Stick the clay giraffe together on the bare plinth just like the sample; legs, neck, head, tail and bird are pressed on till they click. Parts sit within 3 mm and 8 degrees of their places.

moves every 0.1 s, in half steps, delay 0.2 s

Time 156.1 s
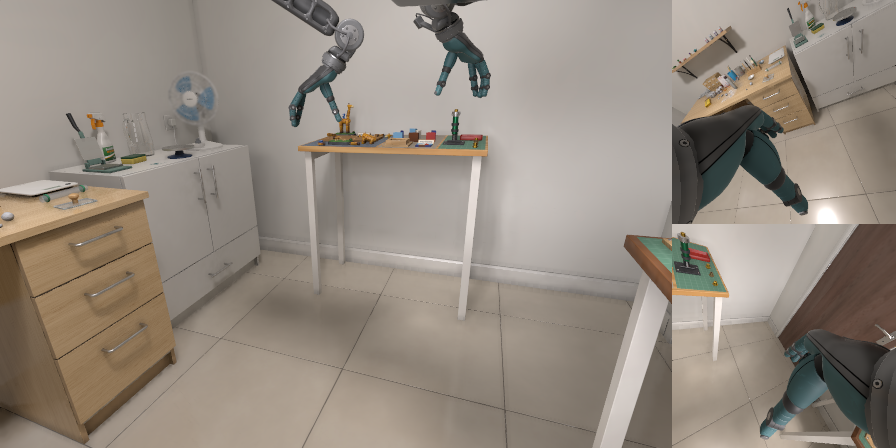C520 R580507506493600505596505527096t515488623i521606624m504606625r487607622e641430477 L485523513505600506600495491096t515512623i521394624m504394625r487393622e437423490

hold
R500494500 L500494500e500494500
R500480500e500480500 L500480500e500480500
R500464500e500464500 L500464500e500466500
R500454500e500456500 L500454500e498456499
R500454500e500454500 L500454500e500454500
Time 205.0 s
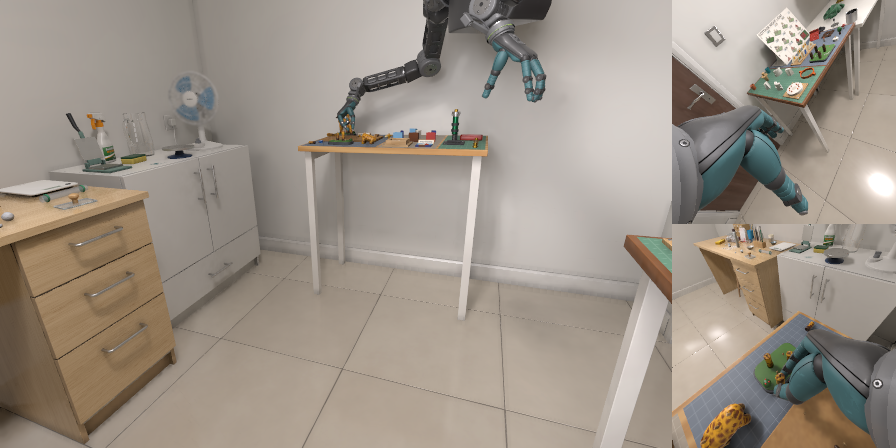C520 R513546703525582449403522488002t515534624i516559626m507544568r490542560e610478715 L603510483492600500442495581096t515512623i521394624m504394625r487393622e651411461

R491518488497500514500
R496512495499500506500
hold
hold
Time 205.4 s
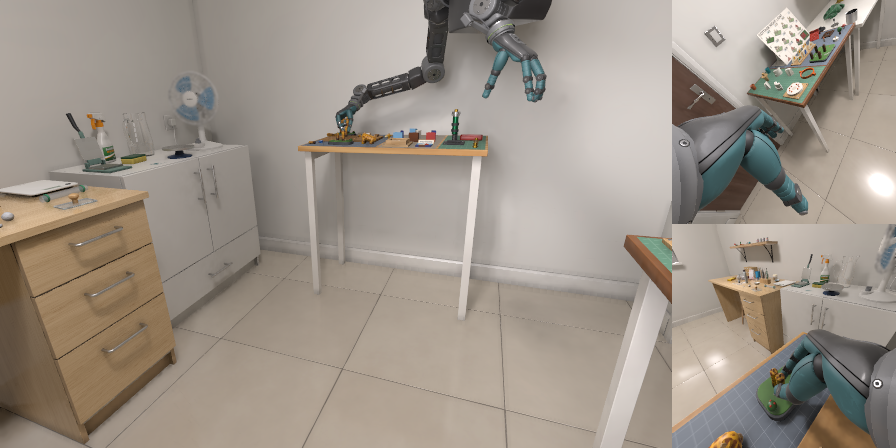C520 R509548698508582443401500487002t515534624i516559626m507544568r490542560e612484707 L603510483492600500442495581096t515512623i521394624m504394625r487393622e651411461

hold
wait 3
R496504500501500503500
R491508500502500504500
R493510501
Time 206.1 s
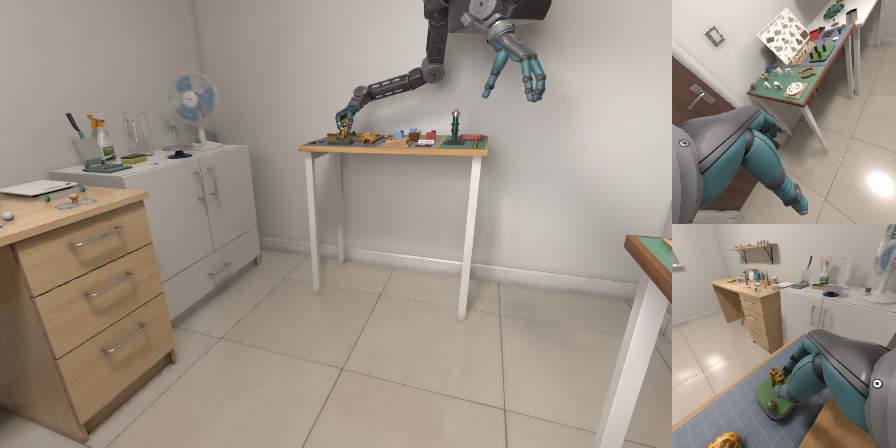C520 R509549698507582443401500487002t515534624i516559626m507544568r490542560e612485707 L602510483492600500442495581096t515512623i521394624m504394625r487393622e651411461

R497510501
R499510502
R500510500
hold
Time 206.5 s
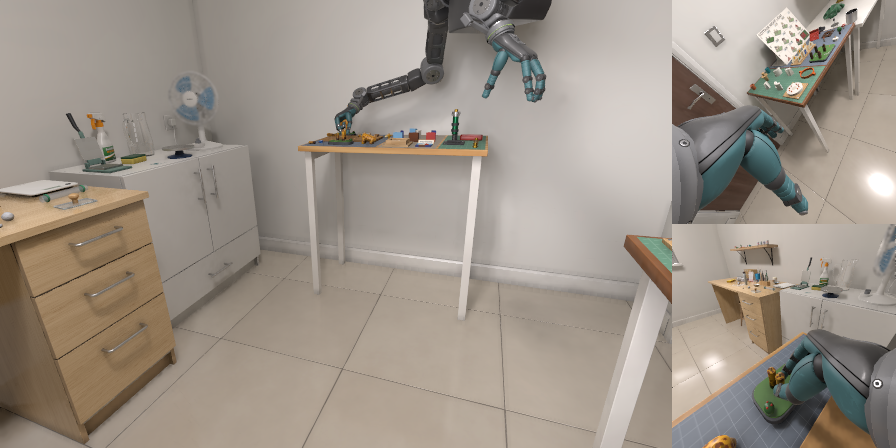C520 R507551698506583444401498487002t515534624i516559626m507544568r490542560e610486706 L602510483492600500442495581096t515512623i521394624m504394625r487393622e651411461

hold
hold
R500494500
R500486500e507494508
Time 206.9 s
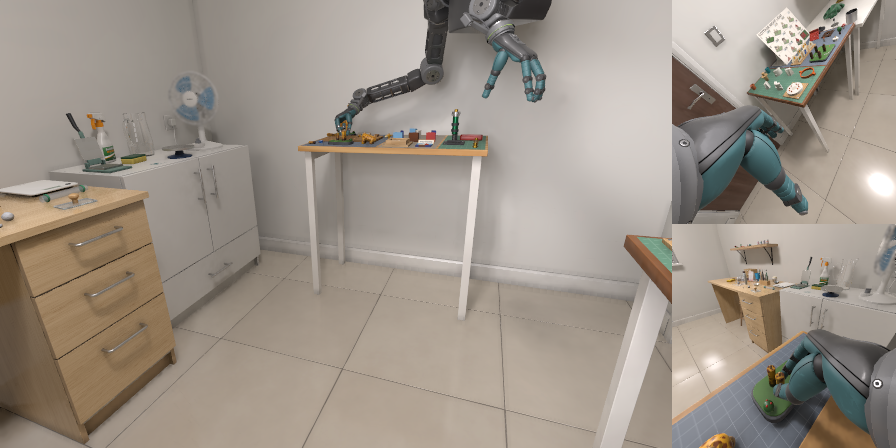C520 R507552698506583444401498487002t515534625i516559626m507544568r490542560e610486705 L603511483492600501442495581096t515512623i521394624m504394625r487393622e651411461

R500484500e506492510
R500488500
R498492499
R500496500
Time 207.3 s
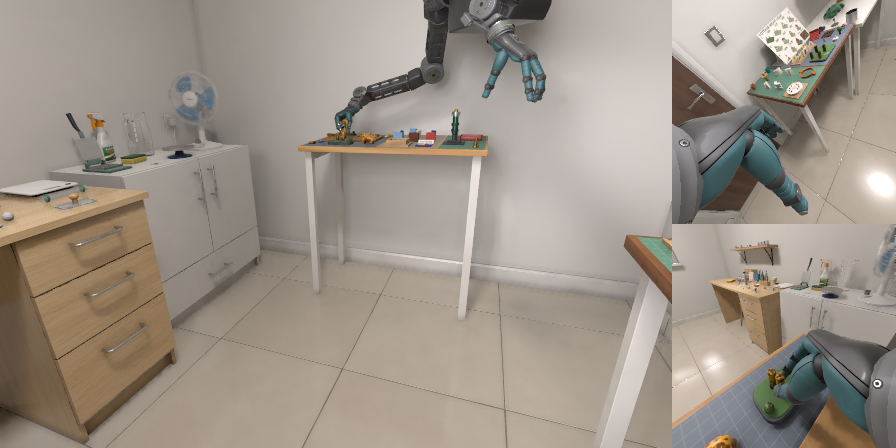C520 R507549698506583444401498487002t515534624i516559626m507544568r490542560e611485707 L603510483492600501442495581096t515512623i521394624m504394625r487393622e651411461

hold
R500498500
hold
R500500500
hold
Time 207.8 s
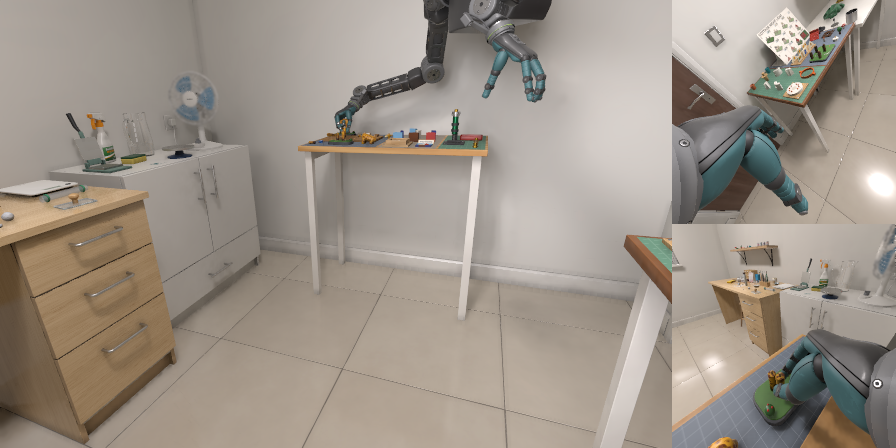C520 R507548698506583444401498487002t515534624i516559626m507544568r490542560e611484707 L603510483492600500442495581096t515512623i521394624m504394625r487393622e651411461

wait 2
R500500500500508500500
R502502501500514500500
R504502500500518500500
R503502499500518500500
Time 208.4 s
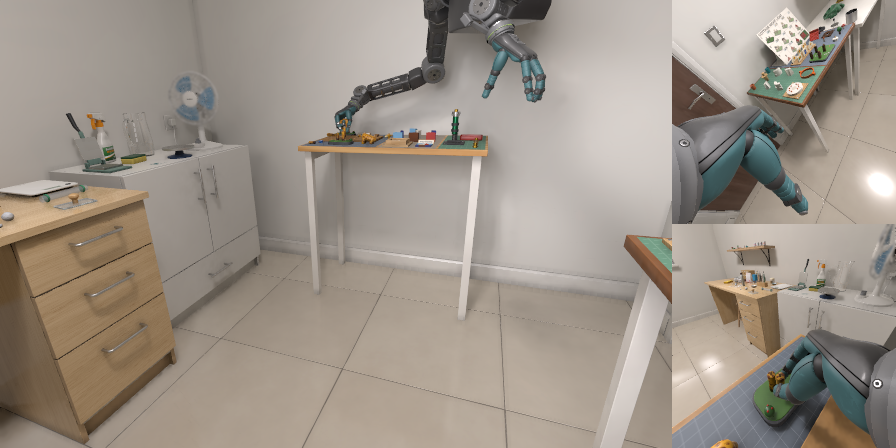C520 R507548698503583444400498491002t515534624i516559626m507544568r490542560e612485707 L602510483492600500442495581096t515512623i521394624m504394625r487393622e651411461

R501502498500518500500
R502502501501518498500
R502502501501518498500
R503500499500518500500
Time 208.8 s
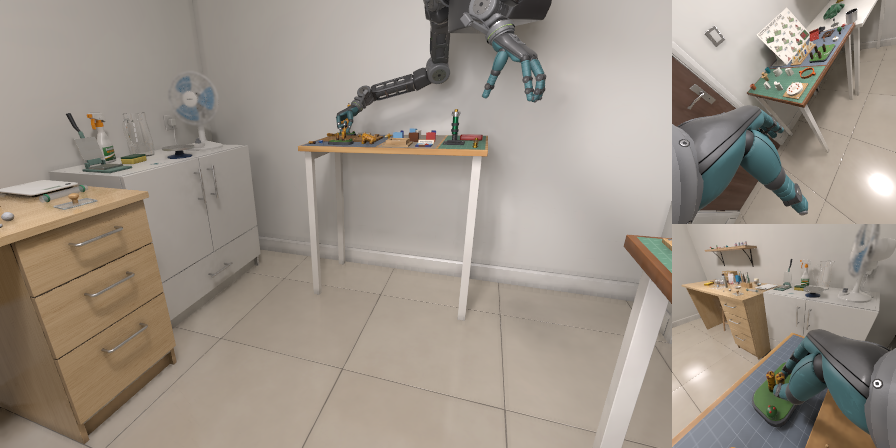C520 R507549698496583444400498505002t515534624i516559626m507544568r490542560e617485704 L602510483492600500442495581096t515512623i521394624m504394625r487393622e651411461

R503502499500520500500
R503502499501520498500
R502500501501518498500
R503500499502518501500
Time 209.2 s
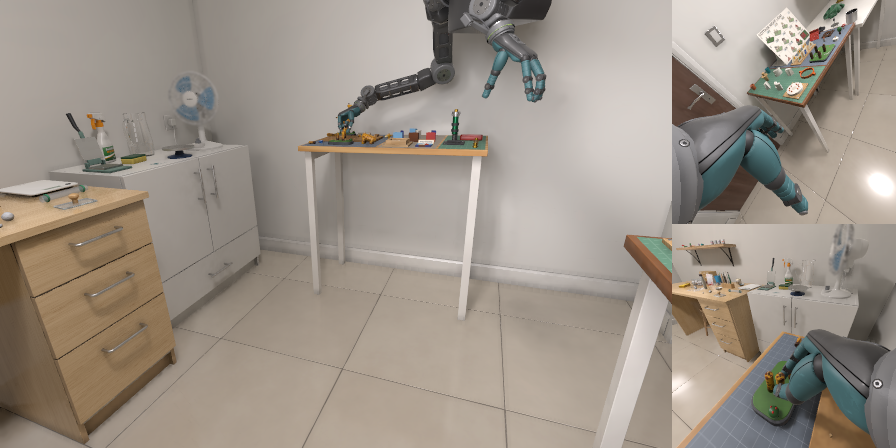C520 R508549698489583445402499519002t515534624i516559626m507544568r490542560e621486702 L603510483492600500442495581096t515512623i521394624m504394625r487393622e651411461

R503502499502518501500
R503504499501518498500
R500502500501518498500
R503500499500518500500
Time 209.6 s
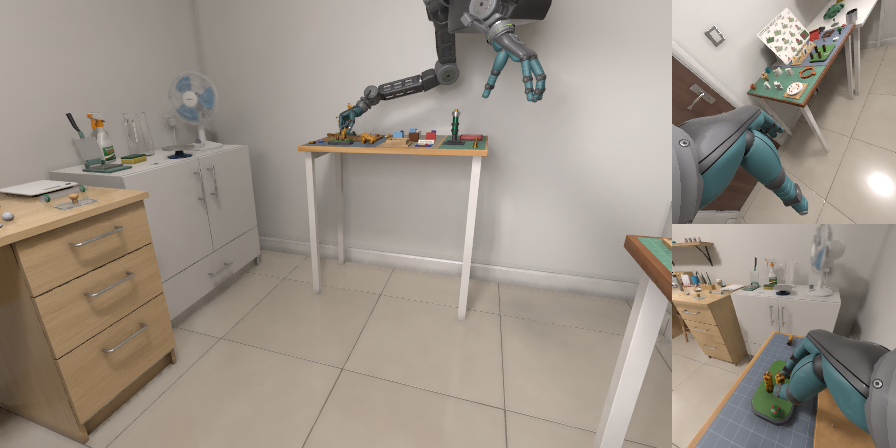C520 R508549698482583448405499532002t515534624i516559626m507544568r490542560e625487698 L603510483492600500442495581096t515512623i521394624m504394625r487393622e651411461

R503500499500516500500
R503502499501514498500e508506482
R500500500500510500500
R500502500500504500500
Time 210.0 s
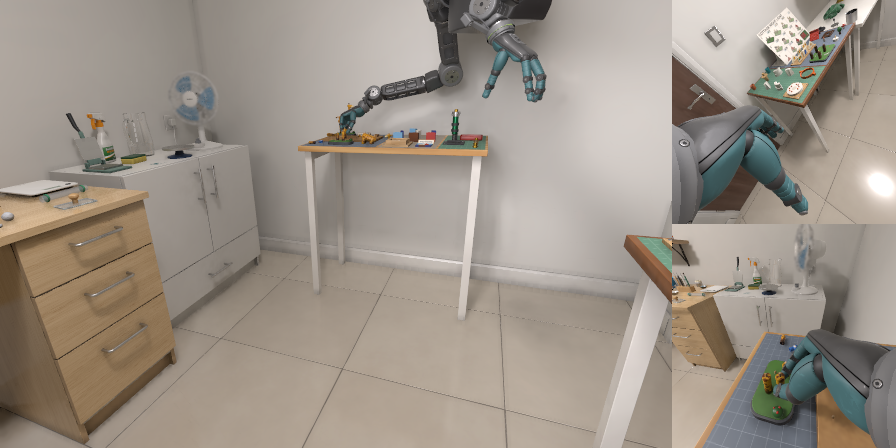C520 R508549698476584451410500544002t515534624i516559626m507544568r490542560e628489693 L603510483492600500442495581096t515512623i521394624m504394625r487393622e651411461

R500502500
hold
hold
hold
hold
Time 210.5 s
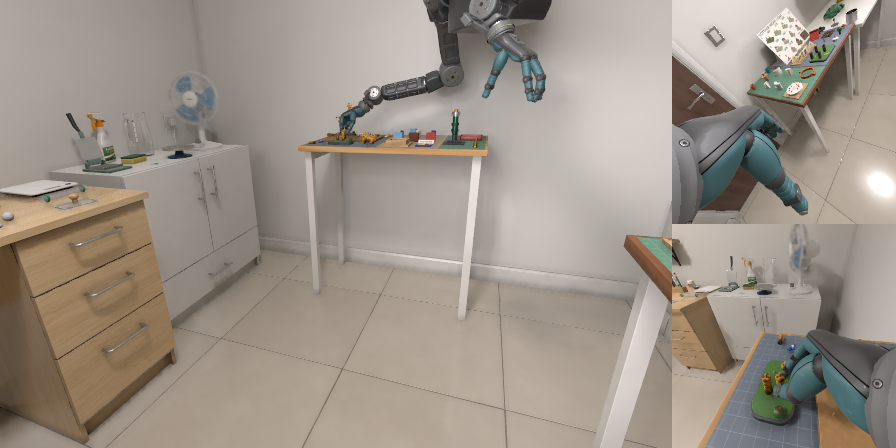C520 R508550698474584452412500547002t515534624i516559626m507544568r490542560e629489691 L603510483492600500442495581096t515512623i521394624m504394625r487393622e651411461

R500504500
R500510500
R500512500
R499510502
R499506502
Rt499507498
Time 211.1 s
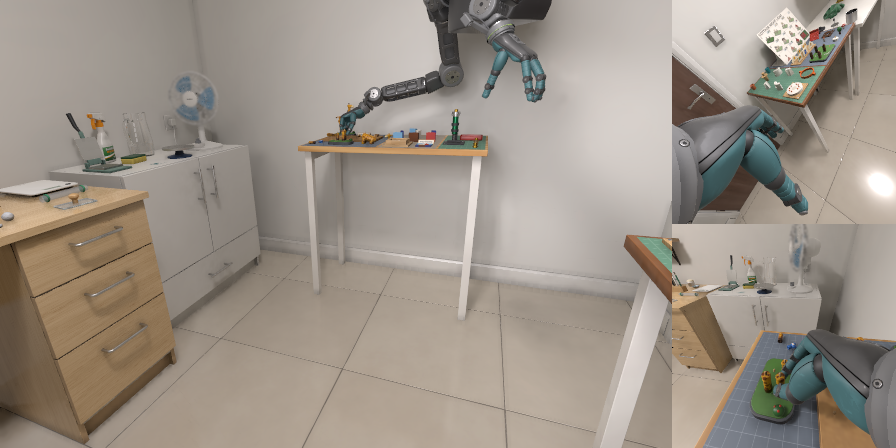C520 R508551698474584451412500547002t515534624i516559626m507544568r490542560e628490691 L602510483492600500442495581096t515512623i521394624m504394625r487393622e651411461

Rt498508498
Rt498509497i501492498m500500499r500500499
R500500500
Rm500500498r500500498
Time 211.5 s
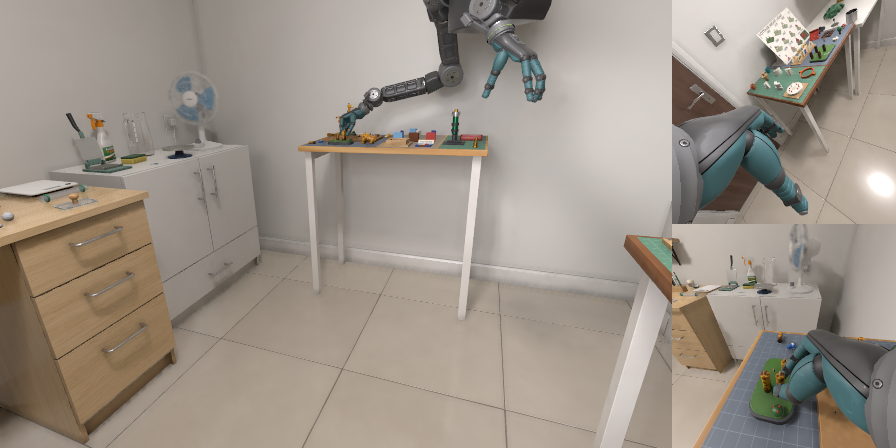C520 R508552698474584452412500547002t515534625i516558626m507544568r490542560e628490691 L602510483492600500442495581096t515512623i521394624m504394625r487393622e651411461

Rt500509498
Ri501491497
R500500500
hold
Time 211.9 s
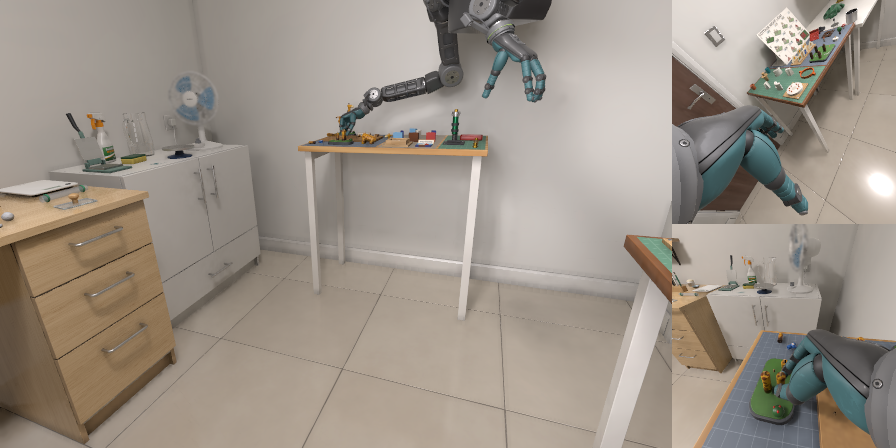C520 R508552698474584452412500547002t514535624i516558626m507544566r490542558e628490691 L602510483492600500442495581096t515512623i521394624m504394625r487393622e651411461

hold
hold
Ri501492498m500500499r500501499
Rt500504499i500496499
Rt500499500i500500499m500500501r500499500
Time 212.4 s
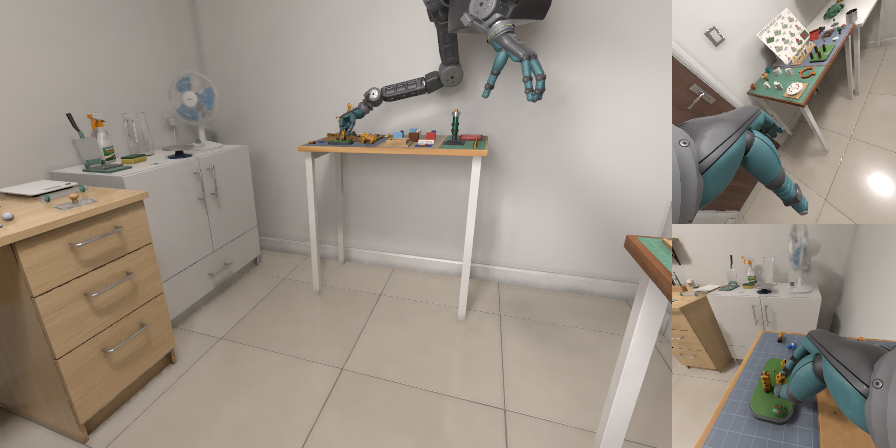C520 R508551698474584452412500547002t514534625i516558626m507544566r490542558e628490691 L602510483492600500442495581096t515512623i521394624m504394625r487393622e651411461

Rt500497500i500502500m500500501r500499501
Rt500496500i500504500
Rt500492500i499509500m500500502r500500503
Rt500495499i499507499m500498504r500499505
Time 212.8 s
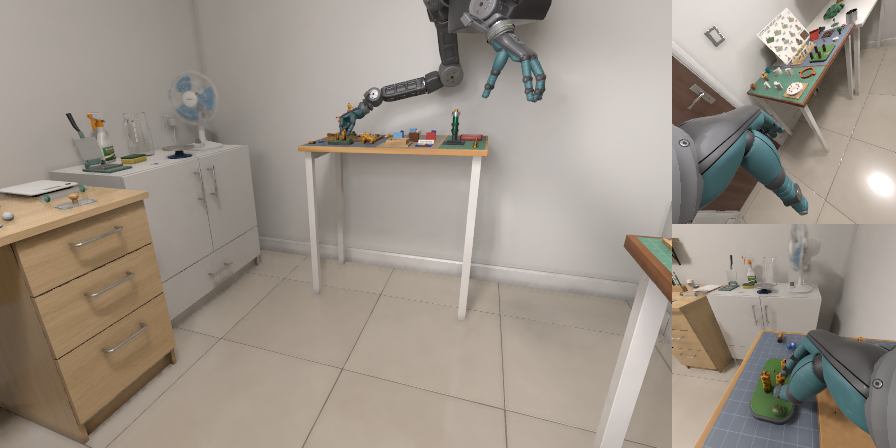C520 R508552698474584452412500547004t514532625i516559626m507544566r490541558e628490691 L602510483492600500442495581096t515512623i521394624m504394625r487393622e651411461

Rm500499504r500499505
Rt501500500i500501500m500499504r500499504
R502490504t501501500r500500503
R507472511i500499500m499500502r500500502
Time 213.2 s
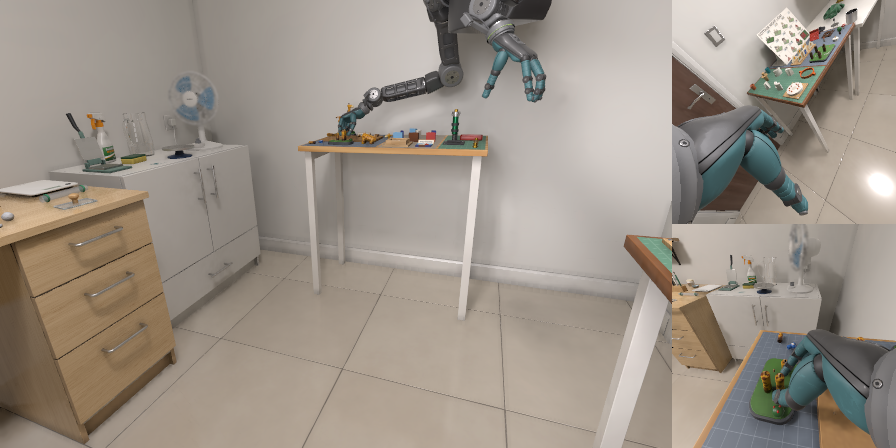C520 R508552698474584452412500547013t514527624i515567625m507543570r490541563e628490691 L602510483492600500442495581096t515512623i521394624m504394625r487393622e651411461

R502460513505494503500m499500502
R490456510515484506500
R475460507524476511500m500501502
R470472504530470512500
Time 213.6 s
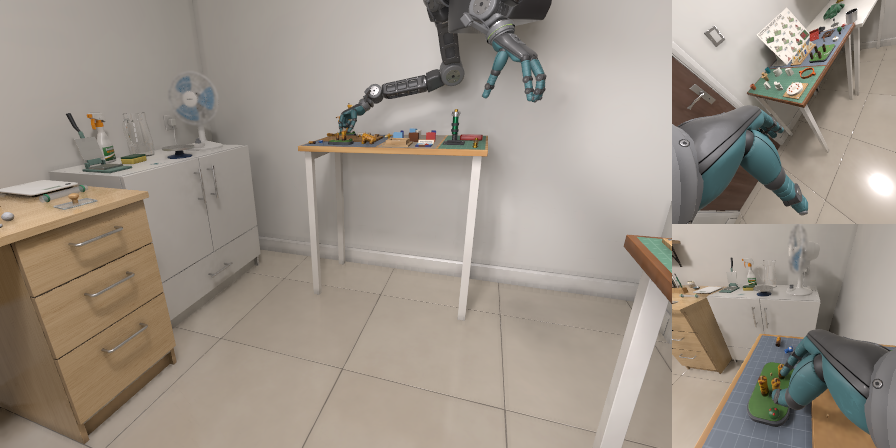C520 R509547700474584452411498545012t515527624i515567625m506543572r490540566e630488693 L603510483492600501442495581096t515512623i521394624m504394625r487393622e651411461

R468488500533466512500
R463498500533464514500
R463502500533466514500
R465502501533466514500
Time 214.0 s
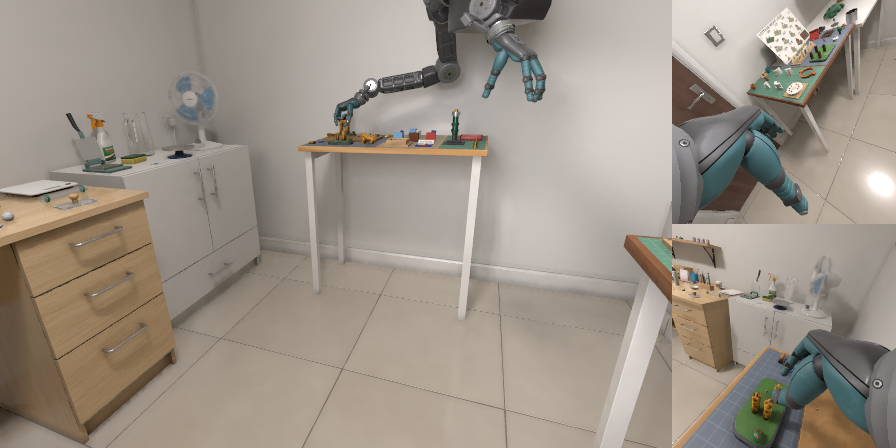C520 R503541701476591465404483523013t515527624i515567625m506543574r490540566e626484702 L603510483492600501442495581096t515512623i521394624m504394625r487393622e651411461

R465504501533466514500
R465504501533466514500
R466504499534466513500
R468506500534466513500
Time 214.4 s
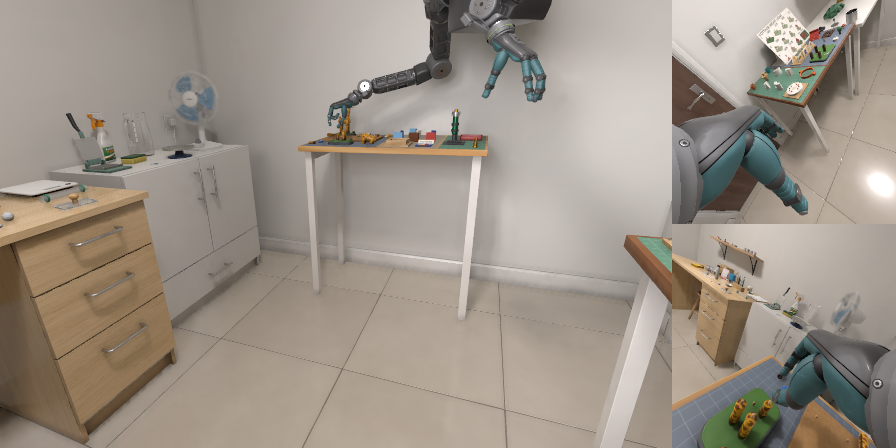C520 R495542702472594482405470492013t515528624i515567625m506544574r490540566e618479712 L602510483492600501442495581096t515512623i521394624m504394625r487393622e651411461

R467508502533464514500e457482524
R467508502533464514500
R466508499533466514500
R469512498534466513500
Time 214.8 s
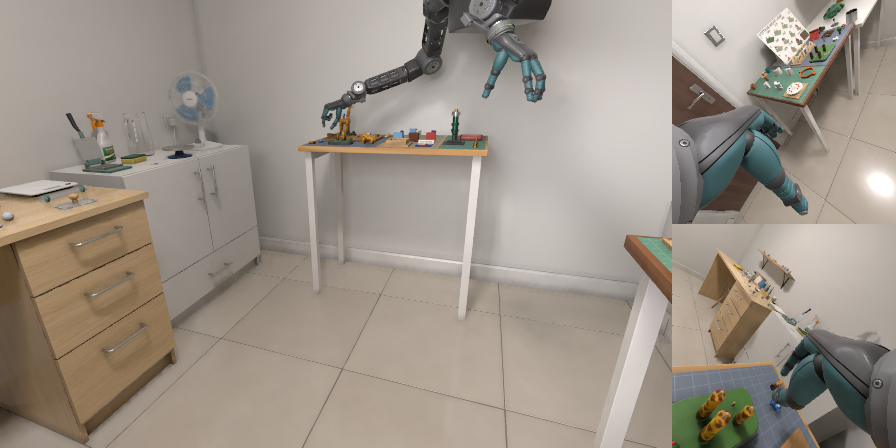C520 R487543702465594498414467460013t515528624i515567625m506544574r490540566e608474719 L602510483492600501442495581096t515512623i521394624m504394625r487393622e651411461

R468514500534464513500
R468514500533464514500
R468514500533466514500
R469516501536466514500
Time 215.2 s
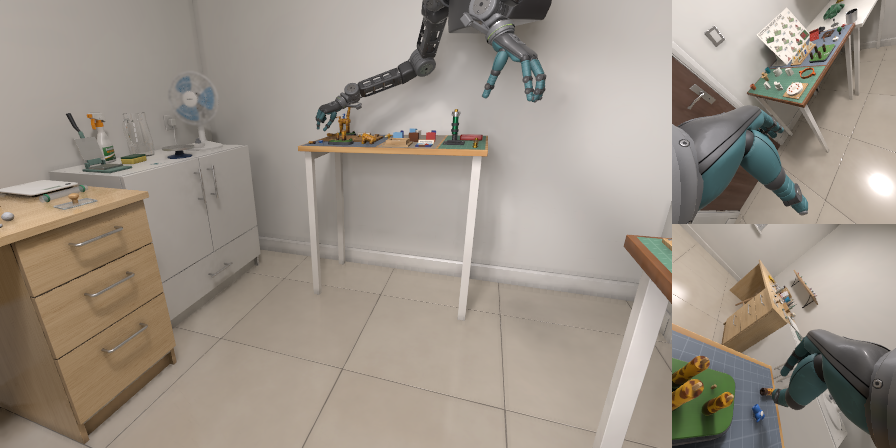C520 R480545703454588510432472432013t515528624i515567625m506544574r490540566e601477716 L603510483492600500442495581096t515512623i521394624m504394625r487393622e651411461

R468518503534464513500
R468520503533464514500
R471518502530470512500
R478516502523478508500
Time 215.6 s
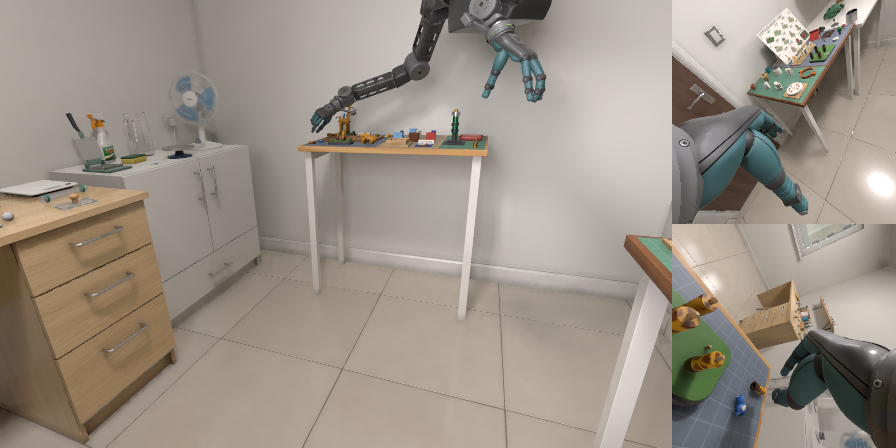C520 R472548703441579518455486412013t515528624i515567625m506544574r490540566e593481711 L603510483492600500442495581096t515512623i521394624m504394625r487393622e651411461

R487510502515486506500
hold
R500502500502498501500
hold
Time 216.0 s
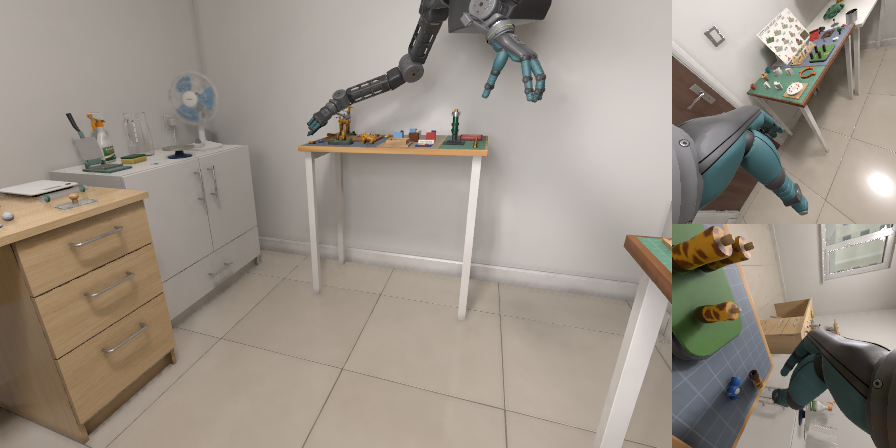C520 R467551704432570519472499404013t515528624i515567625m506544574r490540566e587483708 L602510483492600500442495581096t515512623i521394624m504394625r487393622e651411461

hold
hold
hold
R501514503501502498500
R501530505501504498500
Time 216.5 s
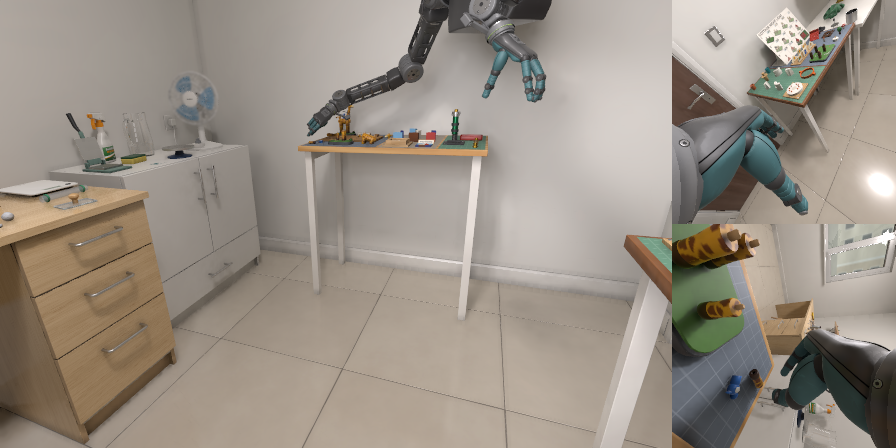C520 R467551704431570519473500404013t515528624i515567625m506544574r490540566e587483707 L603510483492600500442495581096t515512623i521394624m504394625r487393622e651411461

R501538503498504499500
R502536501
R500528500
R500520500
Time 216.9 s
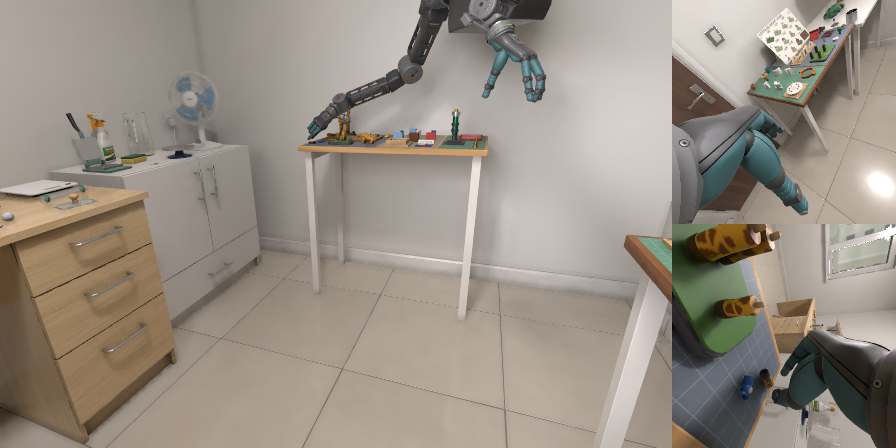C520 R467556705432571521471500404013t515528624i515567625m506544574r490540566e585485705 L603510483492600500442495581096t515512623i521394624m504394625r487393622e651411461

hold
hold
hold
Rt501504500i500495500
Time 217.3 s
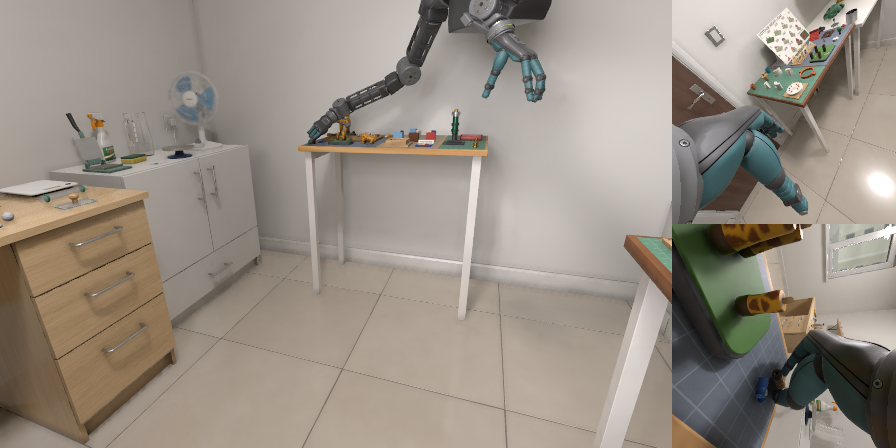C520 R467561705432571521471500404012t514528624i515566625m506544574r490540566e583486702 L602510483492600500442495581096t515512623i521394624m504394625r487393622e651411461

hold
Rt501504500i501494500
Rt501504500i501494500
Rt501504500i501493500
R502504501t500504500i501493499
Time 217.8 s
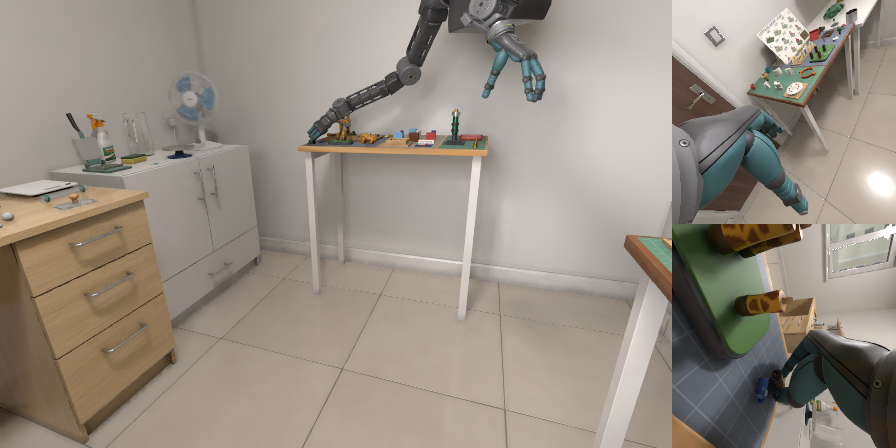C520 R467560705432571521471500404008t514531624i515563626m506544574r490540566e583486702 L602510483492600500442495581096t515512623i521394624m504394625r487393622e651411461

Rt500504500i501491499
Rt500501500i501495499
Rt501504498i502491497m500500499r500500499
Rt501508497i502488496m500500497r500500497
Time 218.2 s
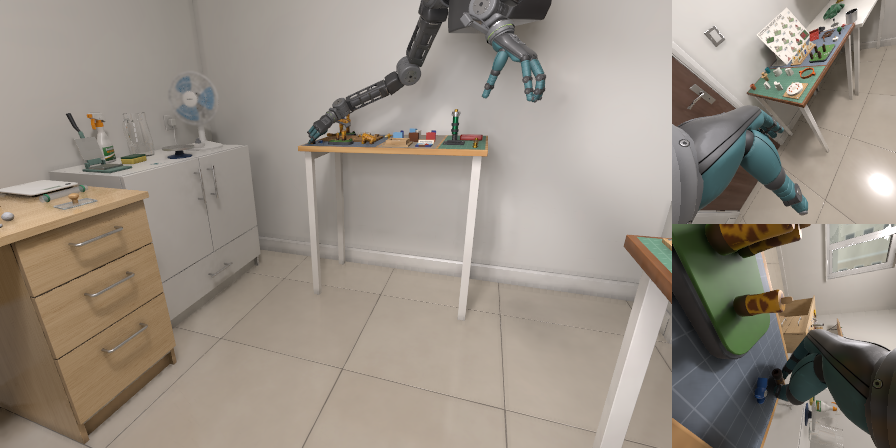C520 R467560705432570520471499404003t515534625i515560627m506544574r490540566e583486702 L602510483492600500442495581096t515512623i521394624m504394625r487393622e651411461

Ri502489496
Rt501509498m500500497r500500497
Rm500500497r500500497
Rm500500497
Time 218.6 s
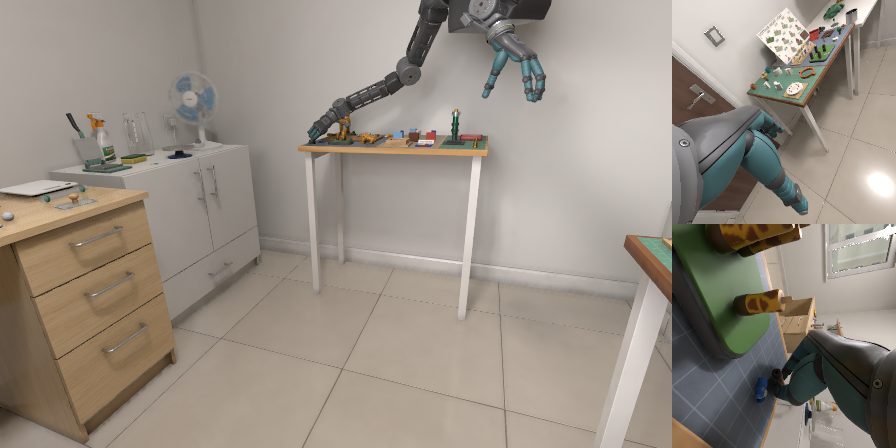C520 R467560705432570520471499404002t515534624i516558626m506544572r490540563e583486702 L602510483492600500442495581096t515512623i521394624m504394625r487393622e651411461

Rt501508498m500500497r500500497
R504500500
R505482503500500496500m500500497r500501497
R505464503500500491500t501507498i501491498m500500497
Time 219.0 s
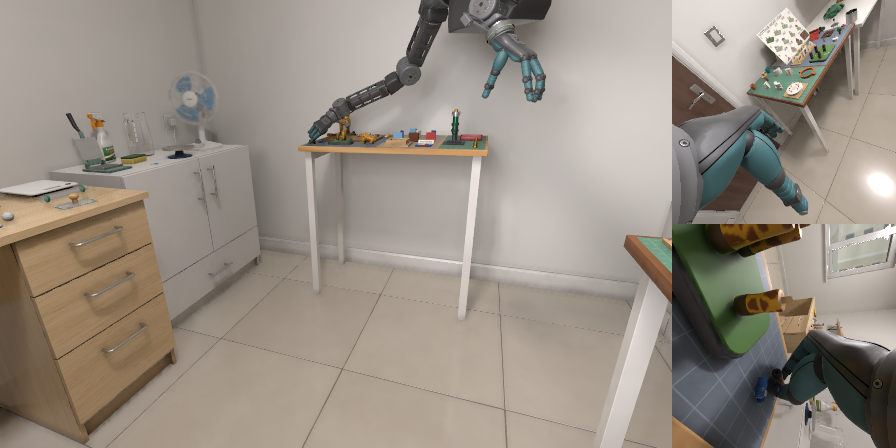C520 R467560705432570520471499404002t515535624i516558626m506544569r490540560e583486702 L602510483492600500442495581096t515512623i521394624m504394625r487393622e651411461

R511464509497502477500t501505499i501494499m500500497r500501499e504460553
R524480511494504462500t500505499i501495499m500500499r500501501
R530488512495508456500m500500501r500500502
R528488511499512453500t500506498i501494498m500500502
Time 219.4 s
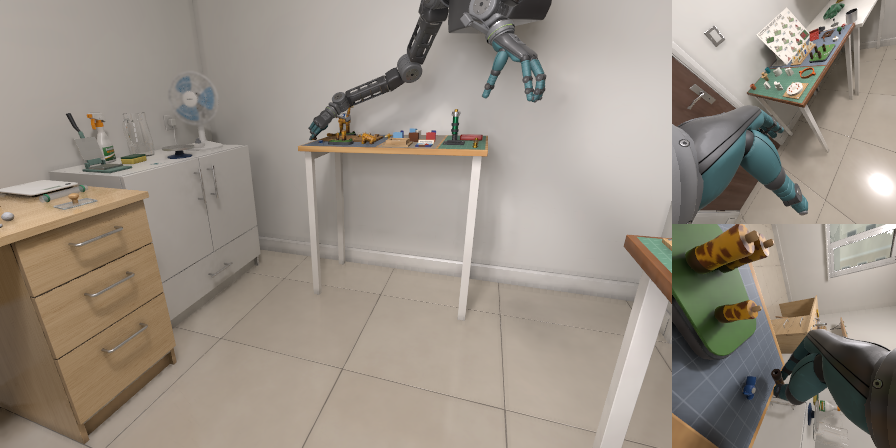C520 R469555705439576520470501405002t515534624i516558626m506544565r490541557e585481709 L602510483492600501442495581096t515512623i521394624m504394625r487393622e651411461

R527490509503516454500i500495498
R526492510506520457500i501494498
R527496509511526460500t501507498i501493498
R527496509515528462500t501506498
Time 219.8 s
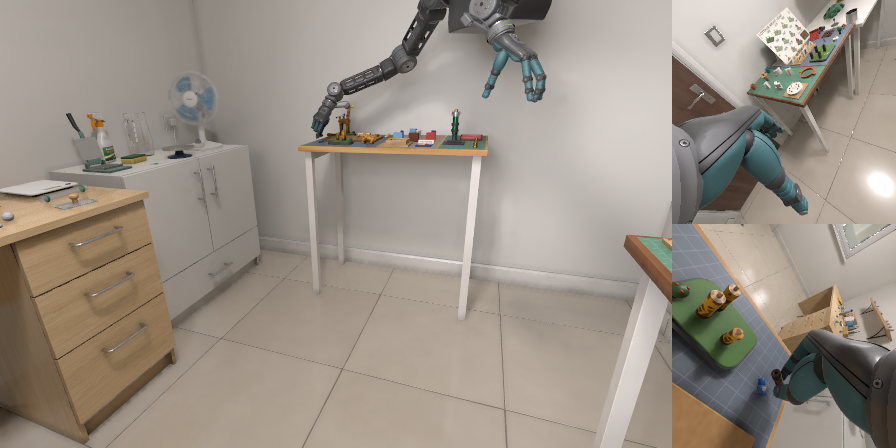C520 R476554708469592525464513408002t515534624i516558626m506544567r490541559e579471718 L602510483492600501442495581096t515512623i521394624m504394625r487393622e651411461

R526496510519532467500t500505499i500494499
R527498509522534473500i501494498
R528498507525536480500r500500501
R528498507526538483500i501495498m500500501
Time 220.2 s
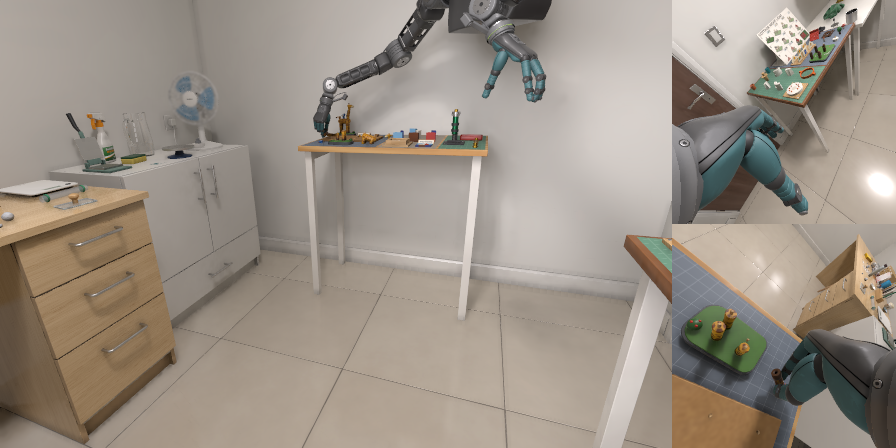C520 R484553711501592538452534419002t515534624i516558626m506544567r490541559e574466720 L602510483492600500442495581096t515512623i521394624m504394625r487393622e651411461

R527500509527538490500t501506498
R527500509530538496500
R529500510530538501500
R529500510529538505500
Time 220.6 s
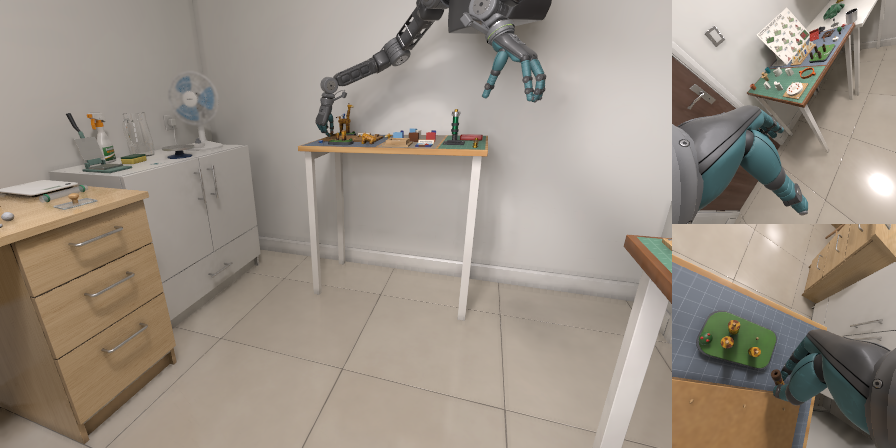C520 R490552714524582552438554443003t515533625i516558626m506544568r490541560e573464720 L602510483492600500442495581096t515512623i521394624m504394625r487393622e651411461

R529500510530536512500
R532500509529534519500
R531500511527534522500
R530500512526532527500t500507498i501493498
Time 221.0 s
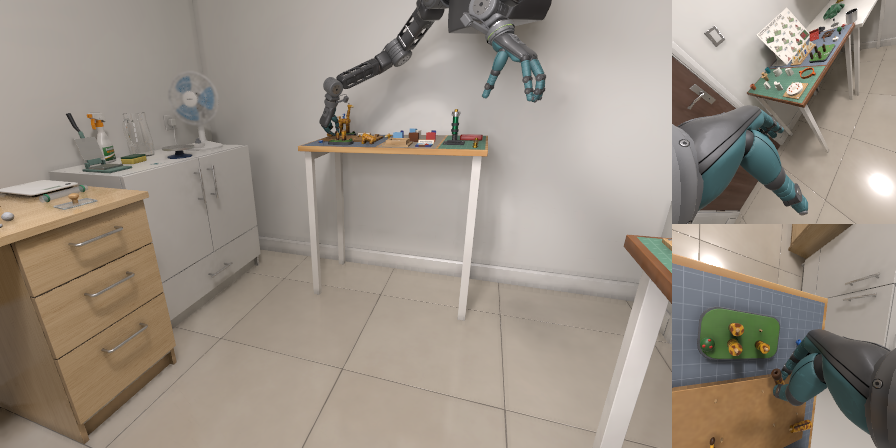C520 R497552716536571560424560476002t516534624i516558626m506544568r490541560e575465721 L602510483492600500442495581096t515512623i521394624m504394625r487393622e651411461

R529498510523528532500m500500499r500500499
R532500509521526535500t500508498i501492498m500500498
R531500511518524538500t501509497i501491497m500500497r500501498
R529498510516522541500t501510497m500500497r500501498
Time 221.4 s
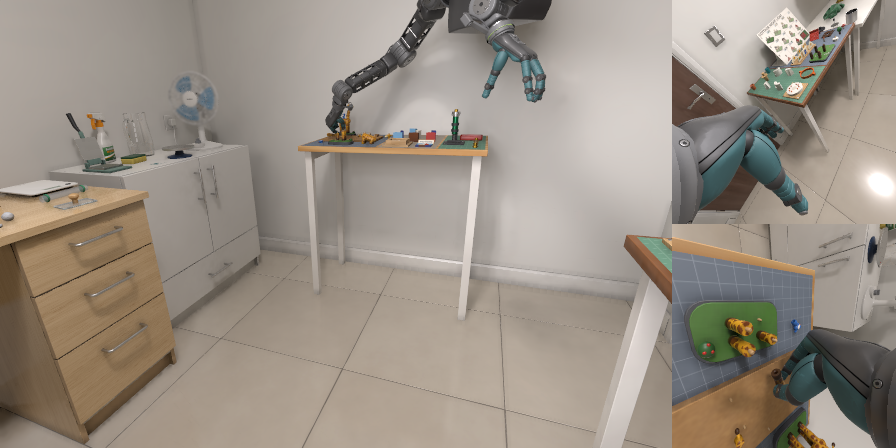C520 R504551719537567564411544505002t515534624i516558626m506544568r490541560e580466722 L602510483492600500442495581096t515512623i521394624m504394625r487393622e651411461

R529498510513518542500r500501498
R529504510511514541500t501508498
R519522506507508527500t501505499i501494499
R510540503504504514500i501495499m500500501r500499501
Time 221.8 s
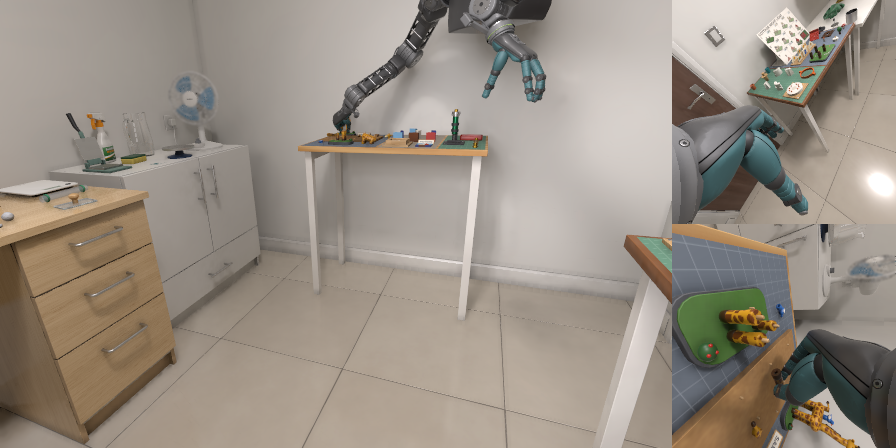C520 R510551721527570566404514523002t515534624i516558626m507544564r490543558e589467724 L602510483492600501442495581096t515512623i521394624m504394625r487393622e651411461

R502534501m500500502r500499502
R500520500m500500503
R500510500r500500502
hold
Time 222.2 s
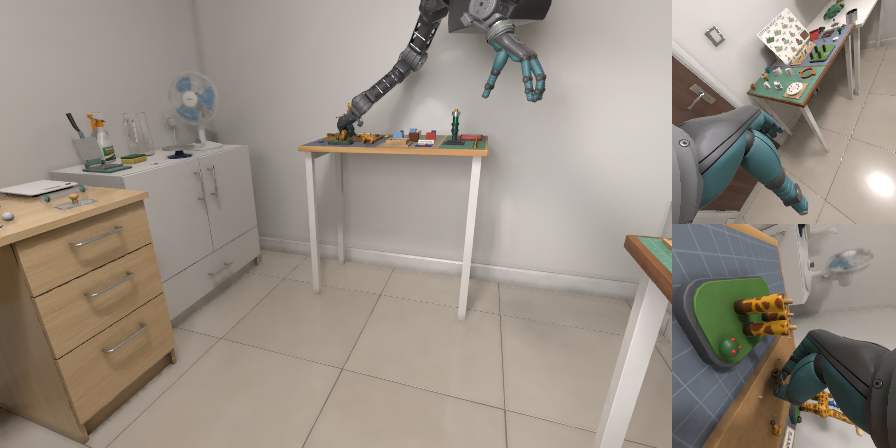C520 R512557722520571568404500528002t516534624i516558626m507544565r490542558e592471721 L603510483492600500442495581096t515512623i521394624m504394625r487393622e651411461

Rt501507498
Rt501508497i501495498
R501500498500500500500t501509497i501494498m500500499r500500499
Rm500500498r500500498
Ri501493498
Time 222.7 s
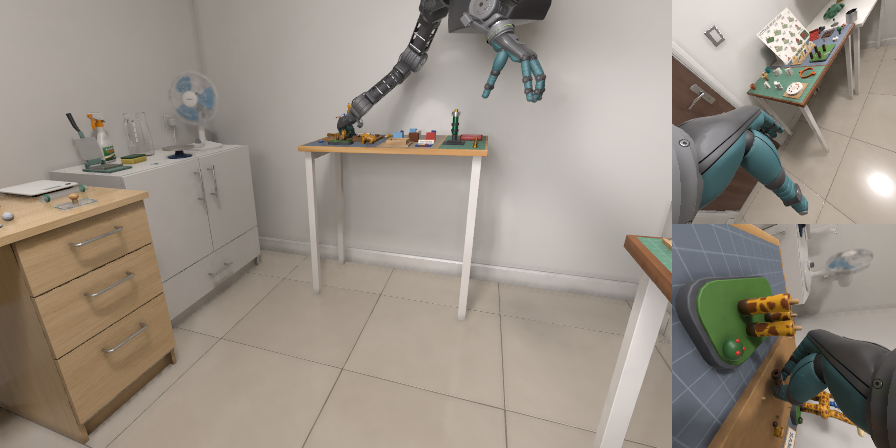C520 R512558722519571568404500528003t515533624i516557626m507544567r490542560e592472720 L602511483492600501442495581096t515512623i521394624m504394625r487393622e651411461

Rt501508498
Rt501507498i501494498
Rt500503499i500497499
Rt500499500i500501500
Rt500497500i500503500
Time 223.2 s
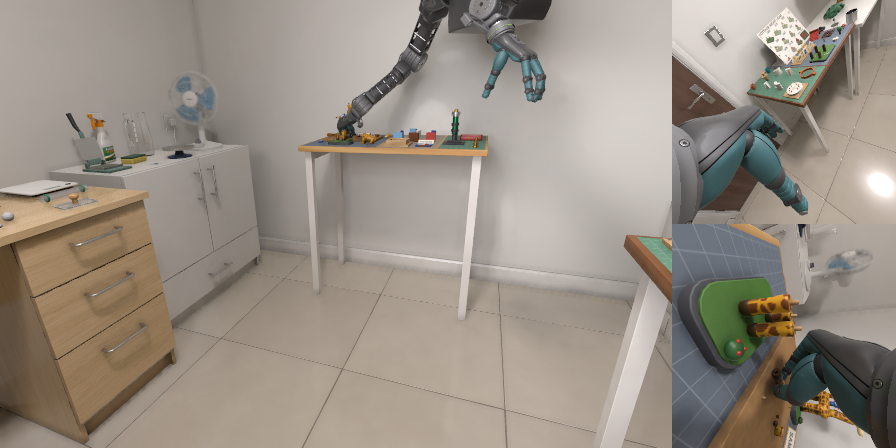C520 R512558722519571568404500528002t515534624i516558626m507544565r490542558e592472720 L602510483492600500442495581096t515512623i521394624m504394625r487393622e651411461

Rt500495500i499505500
Rt500492500i499509499m500499503r500499503
Rt500496500m500499505r500499505
Rt500499500i500504499m500500504r500499506
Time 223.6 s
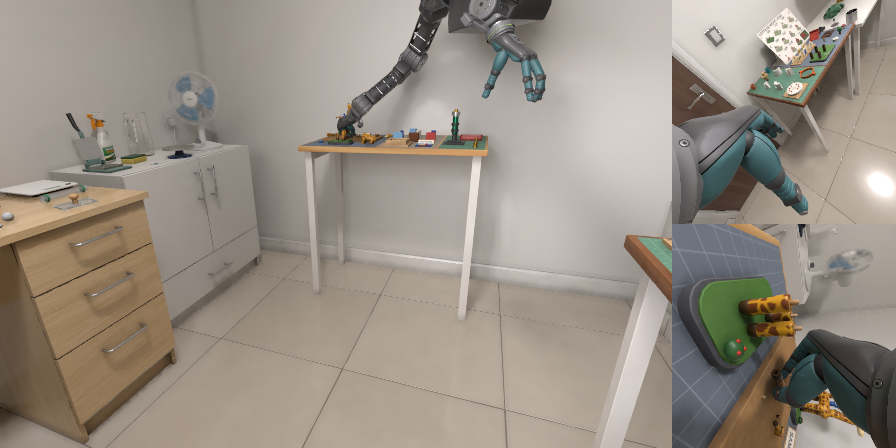C520 R512558722519571568404500528008t515530624i515561626m507544565r490542558e592472721 L603510483492600500442495581096t515512623i521394624m504394625r487393622e651411461

Rm500501504r500499505
R500486500498500499500i500499500m500500502
R499470502m499500502
R499462506495504493500m499500502
